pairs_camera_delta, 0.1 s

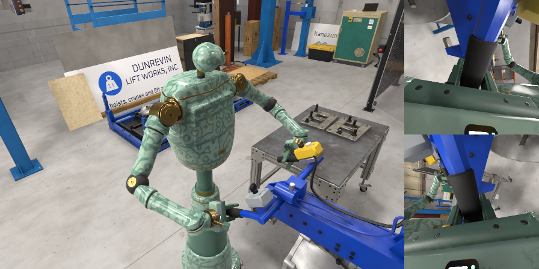R 139 315 1066, 79 -4 61, 10 99 -7, 33. L 429 148 1314, -55 69 -48, -60 -72 -34, 33. Base. Camera 1418, -4 -85 -52

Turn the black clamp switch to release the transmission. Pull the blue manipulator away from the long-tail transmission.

R: position x=-1 y=-4 z=+3 rotation rx=-0.1 ry=+0.1 rz=+0.0 grip=-32 | L: position x=+0 y=-3 z=+4 rotation rx=-0.4 ry=+0.2 rz=+0.4 grip=-33 | base forward=+0 left=+0 turn_left=+0.0
